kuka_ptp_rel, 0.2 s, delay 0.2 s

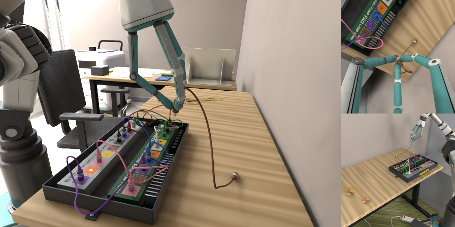R joints 129 109 -72 108 -88 111 -149, 369 -565 227, 33 -6 -94, 79 -54 31, 8, tips 0 -10 198, 9 6 199, -8 3 199. Torso joints 152. Base. Camera 187 -887 346, 44 82 -36, 89 -46 2

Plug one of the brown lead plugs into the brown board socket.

PTP_REL {A1 -0.37, A2 6.59, A3 -4.71, A4 7.68, A5 -3.10, A6 -7.01, A7 -0.66}
GRIP(11.9)
